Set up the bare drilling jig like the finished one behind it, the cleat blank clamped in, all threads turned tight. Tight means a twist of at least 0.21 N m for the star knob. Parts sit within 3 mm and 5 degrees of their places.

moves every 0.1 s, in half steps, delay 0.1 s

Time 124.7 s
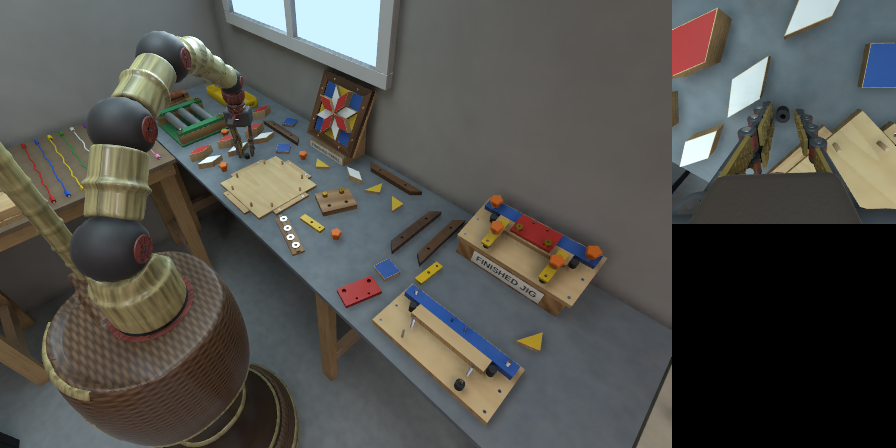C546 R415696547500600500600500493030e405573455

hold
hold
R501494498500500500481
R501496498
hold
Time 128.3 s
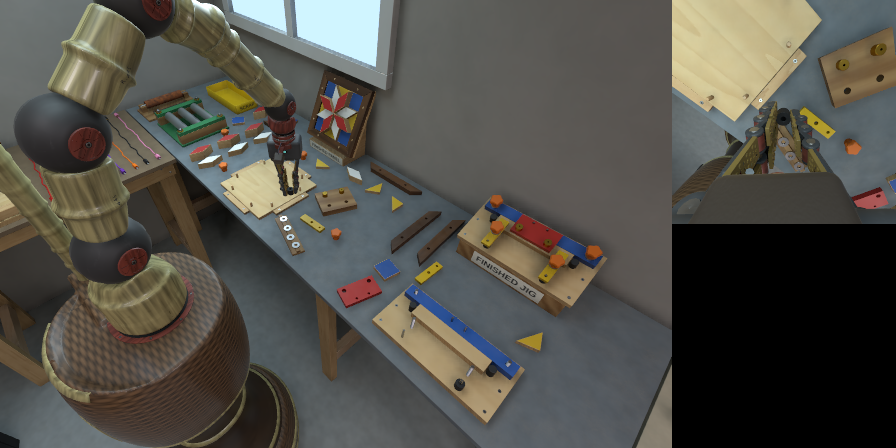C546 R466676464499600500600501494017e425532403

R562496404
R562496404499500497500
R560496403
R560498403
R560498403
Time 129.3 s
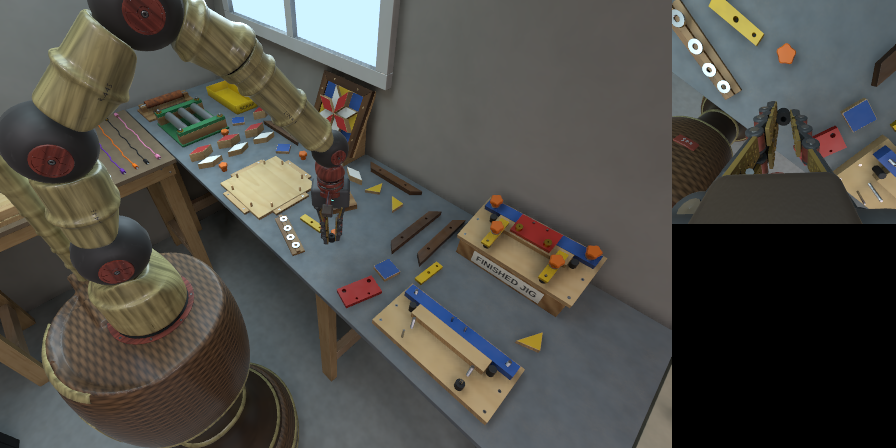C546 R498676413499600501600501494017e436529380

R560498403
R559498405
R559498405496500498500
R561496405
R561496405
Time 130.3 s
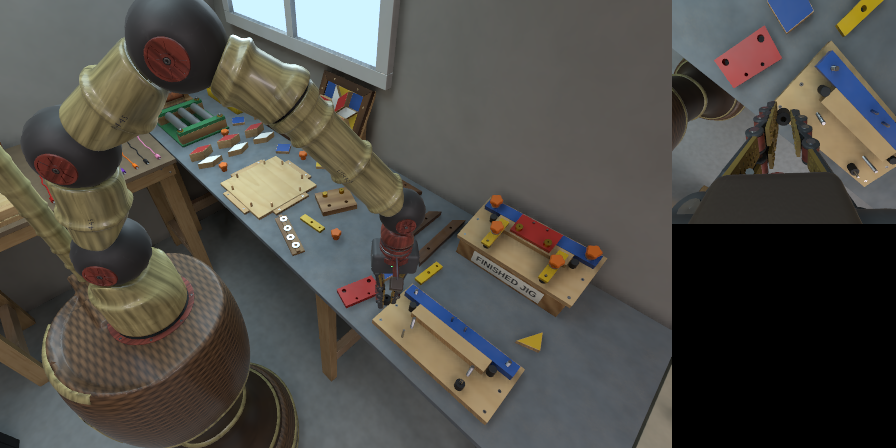C546 R529676363499600501600501494017e454535360

R533510450
R519522467
R507526486
R500520496
R497510501
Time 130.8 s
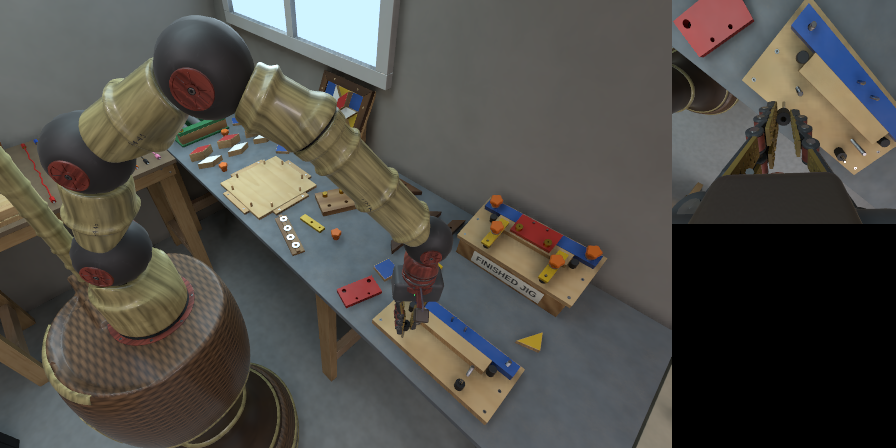C546 R537680351500600500600501494017e461540355

hold
hold
R498496499
hold
hold
R496496503
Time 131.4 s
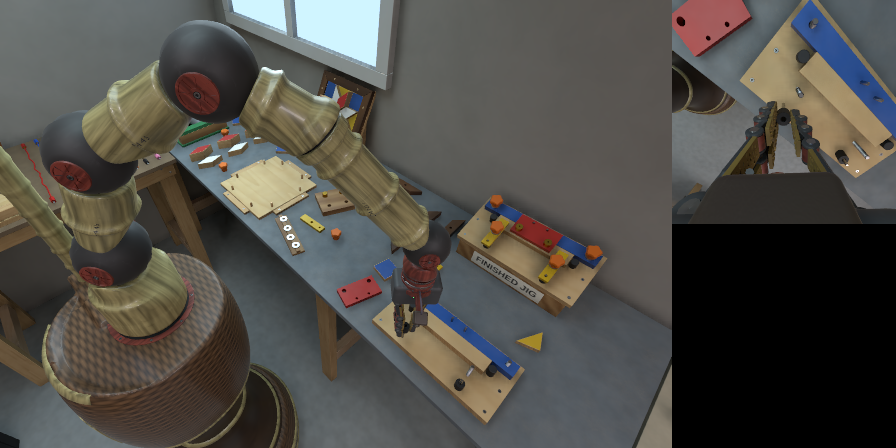C546 R537683350500600500600500494017e462541355

hold
hold
hold
R496504503
R496510503
R497512501
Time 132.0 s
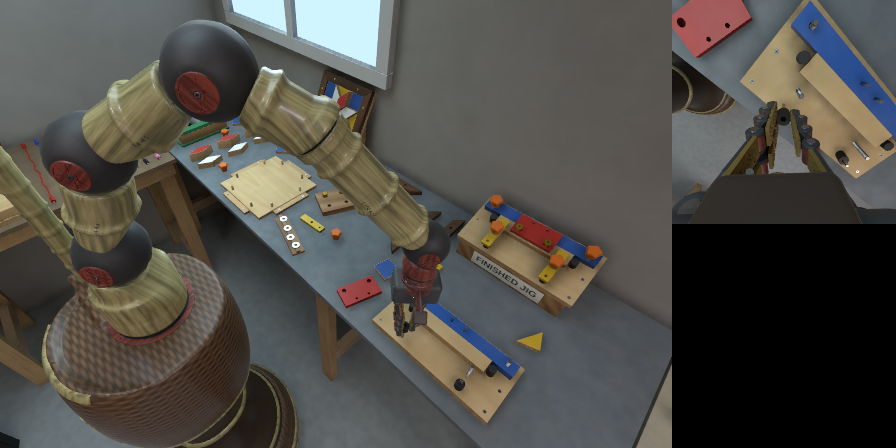C546 R537683351500600500600500494017e462541355

R497508501
hold
Re515500501
hold
hold
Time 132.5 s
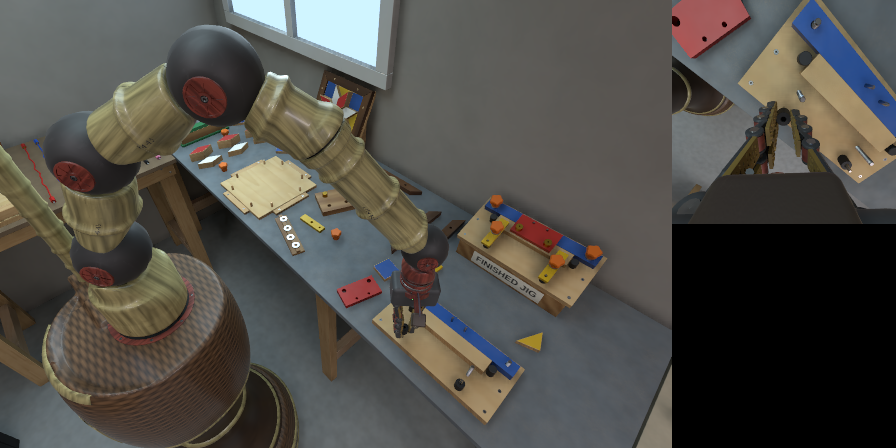C546 R537685351500600500600500494017e463542355

R497508501
R497516501
R497524501
R496524500
R496518500
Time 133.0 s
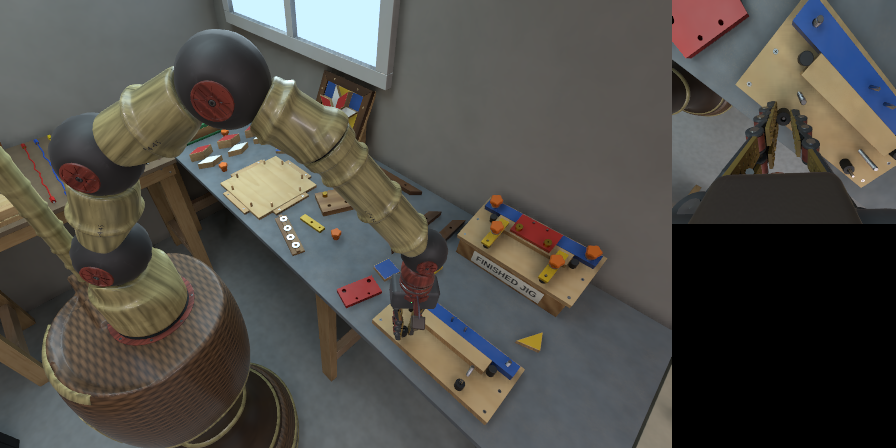C546 R537689351500600500600500494017e465543355

R496510500500500500510
R497504501500500500508
hold
hold
hold
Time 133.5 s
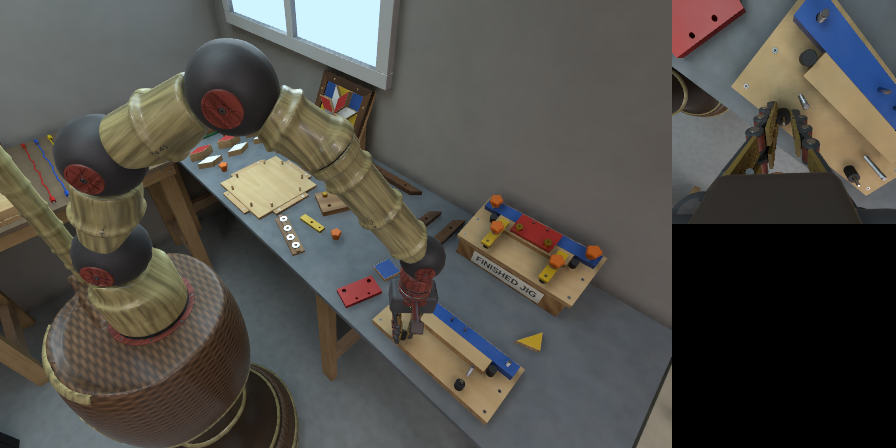C546 R537693351500600500600500494018e467545355

R498496499
hold
hold
hold
R498480499
R498462499500500500508
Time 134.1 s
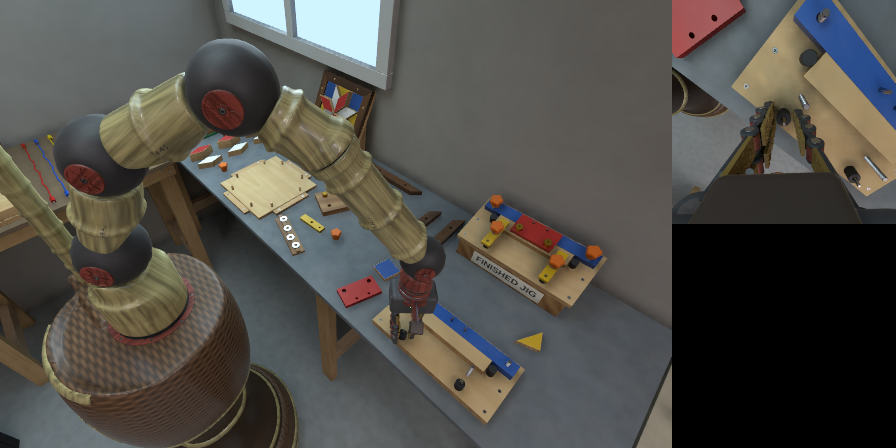C546 R537693351500600500600500494025e467545355

R497444501
R494436503
R486442518500498500500
R477456535500496500500
R463474562500492500500
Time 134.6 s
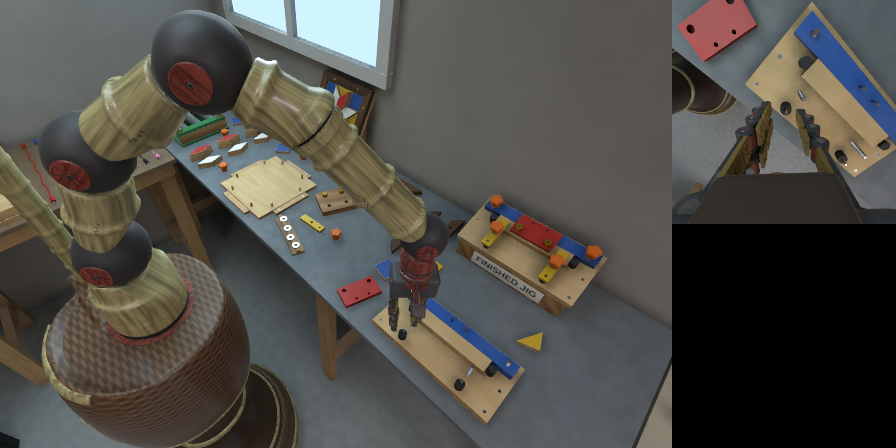C546 R536680353500600500600500494033e460538356

R452488583500490500500
R444496595500488500500
R443496596502484501500
R443496596502480501500
R443496596502478501500
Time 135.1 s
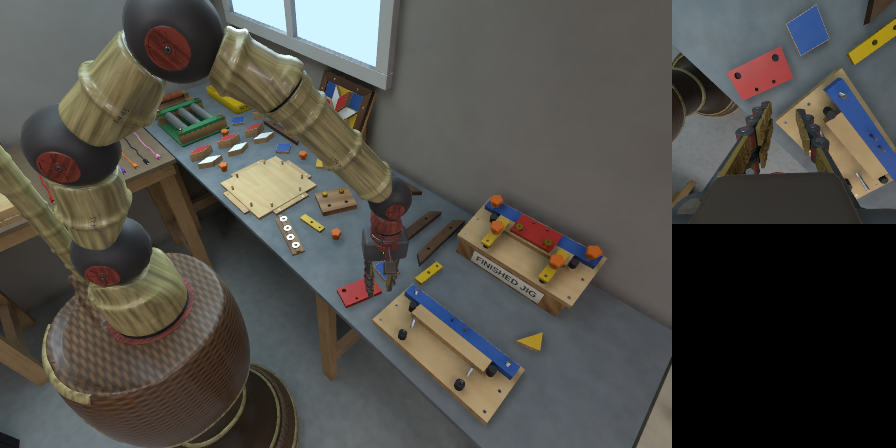C546 R523677377500600500600500506033e451533365

R443496596502474501500
R443498596502472501500
R443498596502468501500
R443498596502466501500
R442496598502464501500
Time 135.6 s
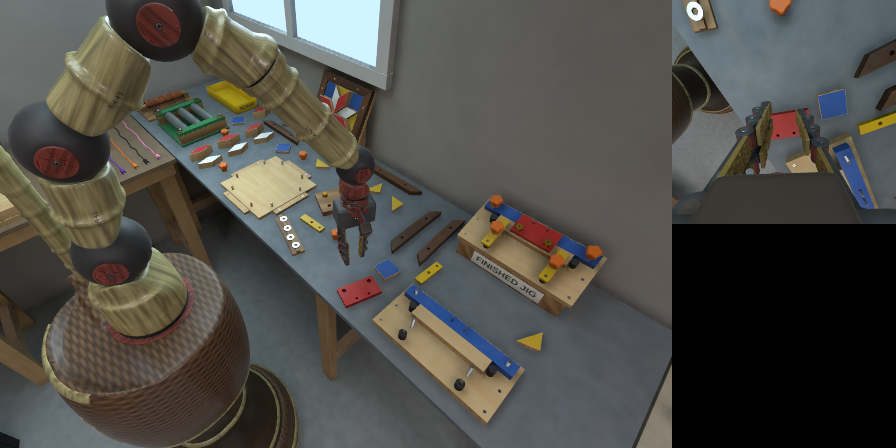C546 R509677402500600499595500532033e443531376

R442498598502466501500
R443498596502468501500
R443498596502470501500
R444498597502474501500
R445498596502478501500
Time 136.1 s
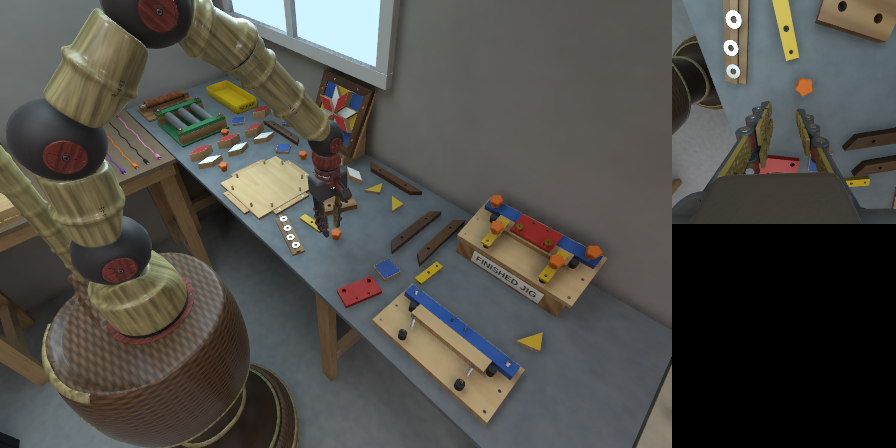C546 R495677426501600499583500556033e436530387

R447506592504480502500
R451514585504482502500
R461528565502486501500
R474536545502490501500
R486536522
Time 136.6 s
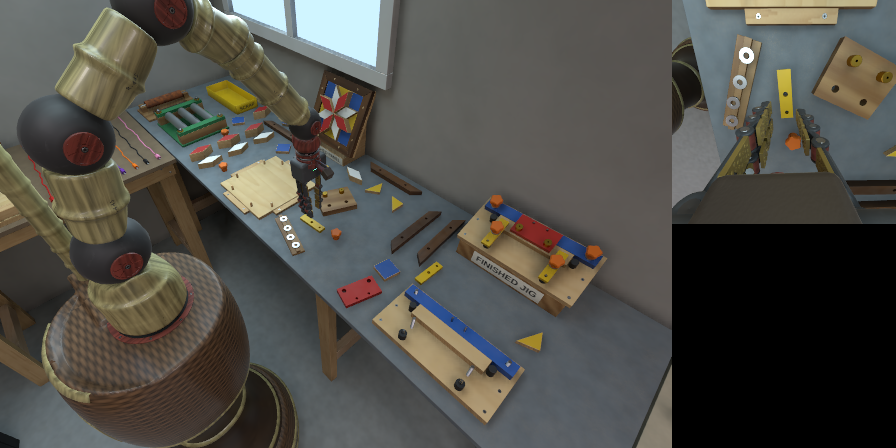C546 R481681450501600499572500570033e433533398

R496526507502496501500
R499512497502498501500
hold
hold
hold
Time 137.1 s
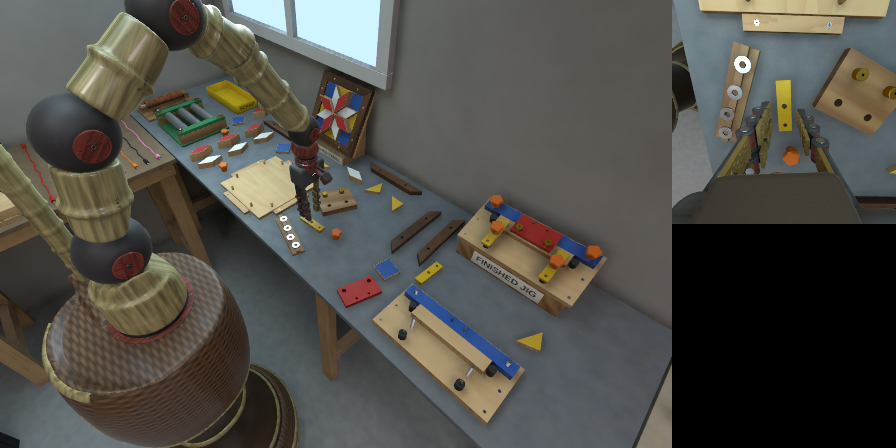C546 R480687452500600500570500571033e435536403

hold
hold
R502498496
hold
R502498496
hold
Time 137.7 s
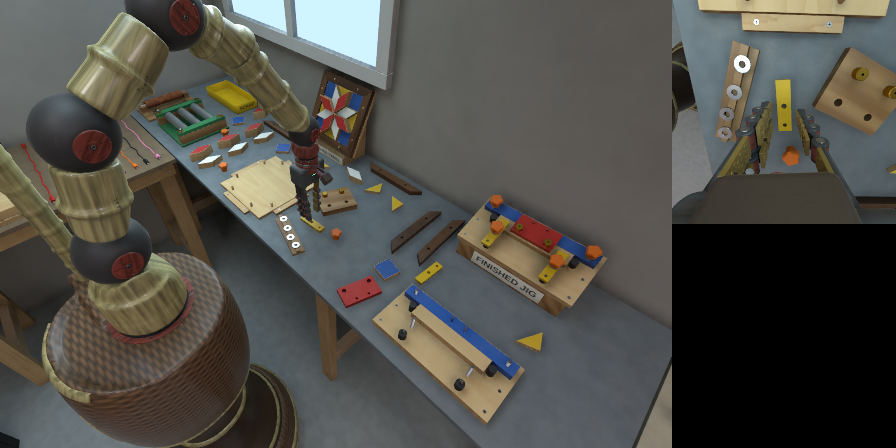C546 R481687452500600500570500571033e435537403

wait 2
R499510497
R499526497
R500540496
R500542496
R499534497
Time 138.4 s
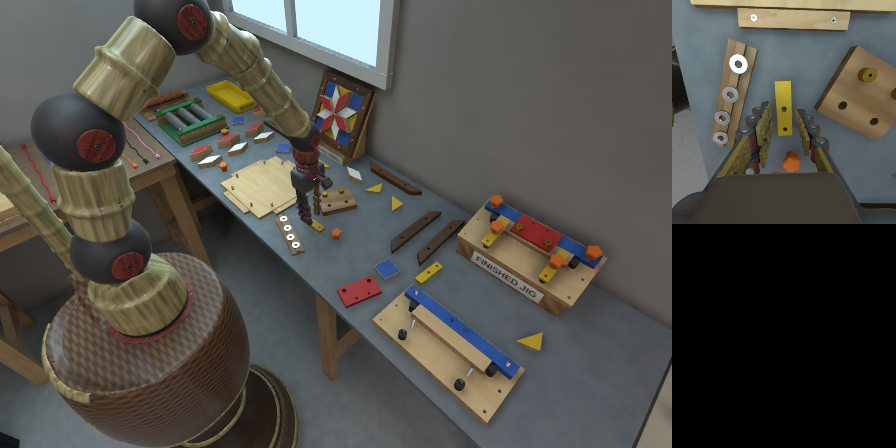C546 R481692452500600500570500571033e438540405

R501520498
R499508497
hold
hold
R501496498500498500483
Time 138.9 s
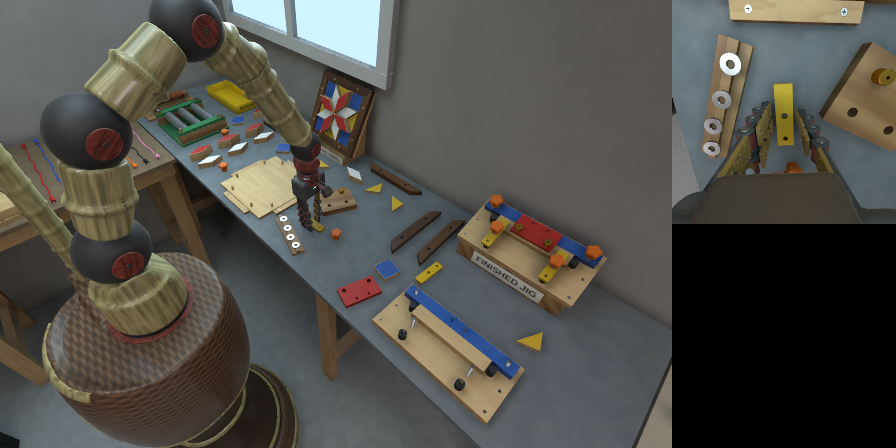C546 R481698452500600500570500571033e440543407

R501498498
hold
hold
hold
hold
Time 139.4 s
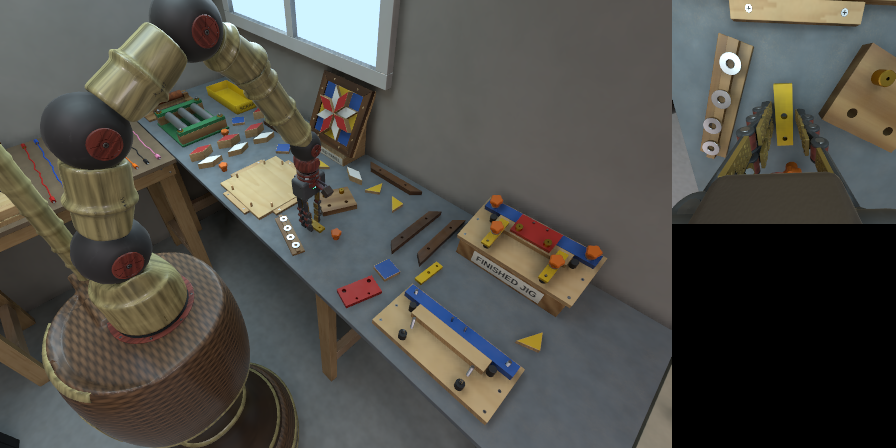C546 R481698452500600500570500572030e440543408

hold
hold
hold
R499496497500502500490
hold
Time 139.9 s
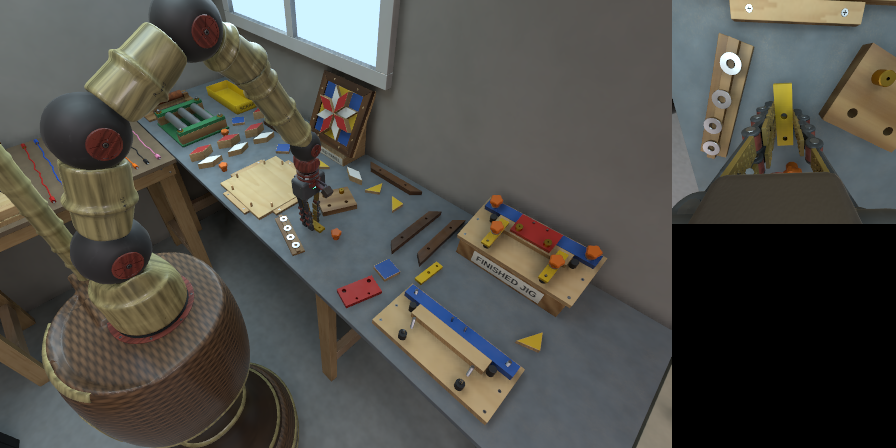C546 R481698452500600500570500572023e440543408

hold
hold
hold
hold
R501482498
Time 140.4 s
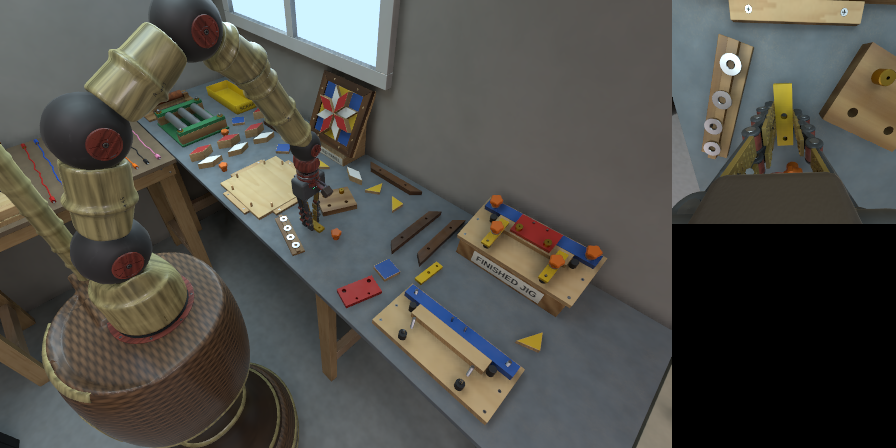C546 R481698452500600499570500571023e440543408

R501466498
R502444496
R501430494502502501500
R508420484502510501500
R518424471500518500500
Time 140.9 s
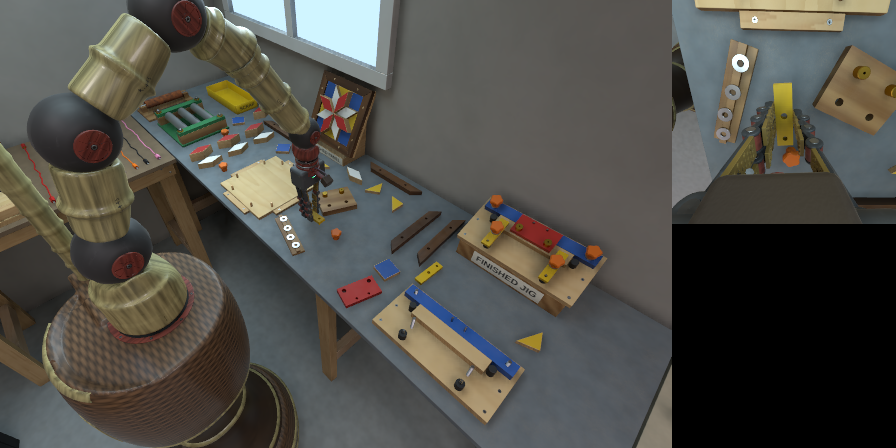C546 R481686451500600501571500570023e436537403

R532440451500528500500
R542456436499534502500
R549476424499536502500
R553488421498538499500
R552496419498538499500
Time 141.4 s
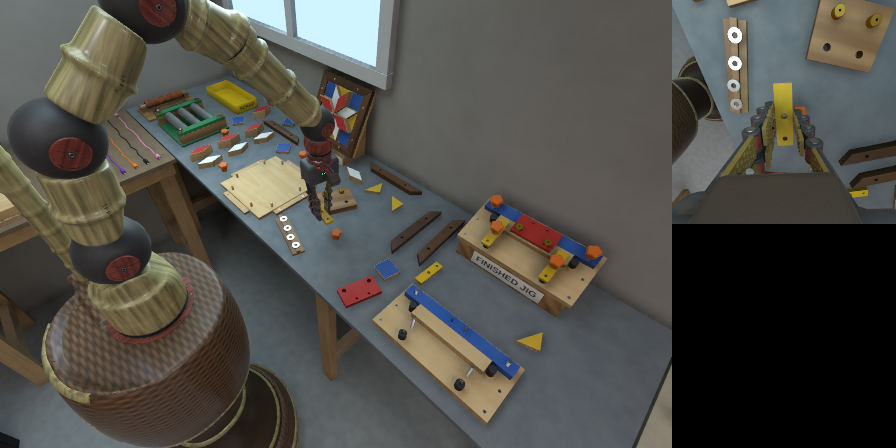C546 R491674436499600501588500548023e434530391

R552498419498538499500
R550498418498538499500
R551498420498538499500
R551498420498538499500
R551500420498538499500
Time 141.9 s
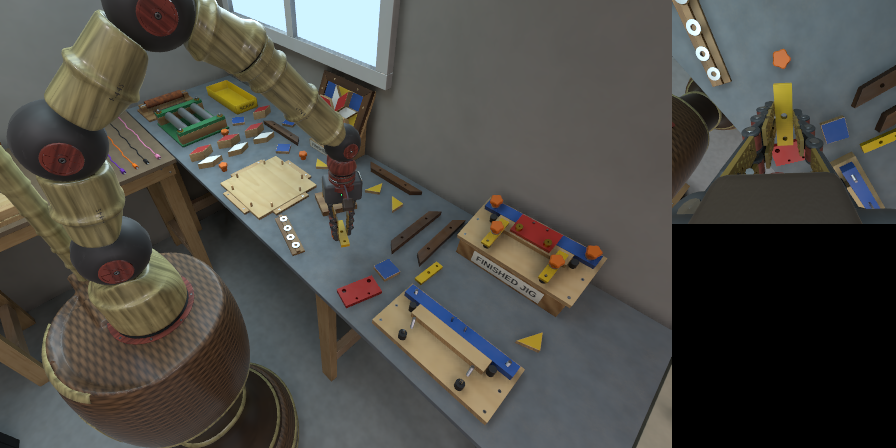C546 R505674415500600501599500514023e439530382

R551498420498538499500
R551498420498536499500
R551498420498536499500
R551498420498538499500
R551496420498538499500
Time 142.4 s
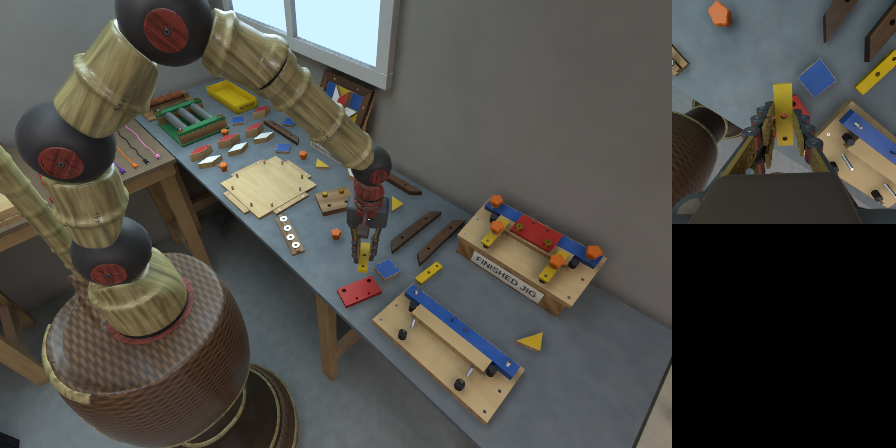C546 R518674394499600501598501480023e446531374

R550496422498538499500
R550496422499538497500
R550498422499538497500
R548498421498538499500
R547496423498536499500
